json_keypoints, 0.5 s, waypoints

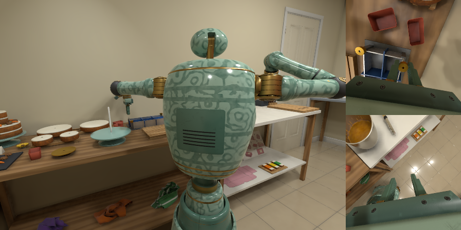R 409 -293 1110, 40 2 -91, 25 -96 9, 40. L 369 687 957, -1 0 -100, 70 71 -1, 23. Base. Camera -697 -114 1222, 91 35 -22, 35 -93 -3
{"right": {"points": [360.2, -295.2, 1219.7, 401.2, -264.3, 1107.2, 416.2, -322.5, 1112.8]}, "left": {"points": [369.8, 687.3, 1076.5, 384.0, 702.8, 956.4, 353.7, 671.9, 956.6]}, "base": [0.0, 0.0, 0.000]}

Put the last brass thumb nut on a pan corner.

{"right": {"points": [360.5, -295.3, 1219.6, 401.5, -264.3, 1107.0, 416.5, -322.6, 1112.6]}, "left": {"points": [370.7, 687.6, 1049.3, 376.9, 694.8, 929.2, 362.9, 680.5, 929.3]}}
